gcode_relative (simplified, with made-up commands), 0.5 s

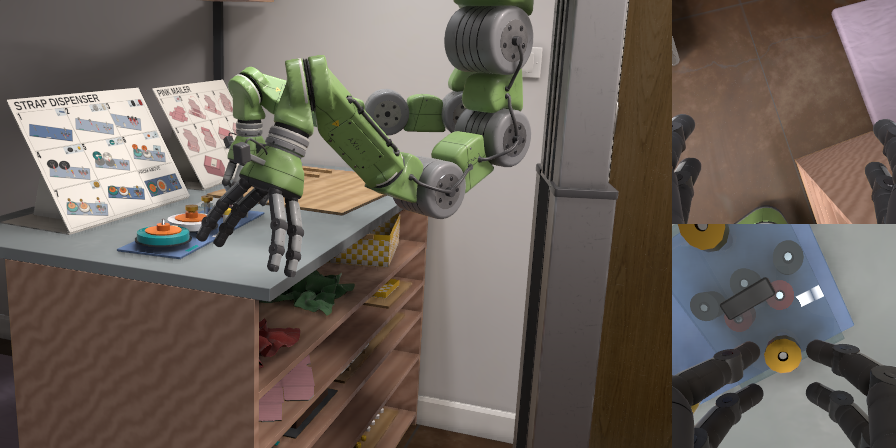R 572 -144 51, 0 -1 -100, -64 -77 1, 34, tips 18 -25 147, 18 25 147, -18 25 147, -18 -25 147. L 425 542 133, 30 30 -91, 82 -57 8, 126, tips 18 74 147, 18 -74 147, -18 -74 147, -18 74 147. Base. Camera 182 1621 449, 10 -96 -24, -99 -11 3

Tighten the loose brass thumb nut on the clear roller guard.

T1 G91 G1 X-1.1 Y1.6 Z-0.6 A0.3 B0.1 C-0.2 S32.7
T1 M100 (middle) 0.0 -1.1 0.0
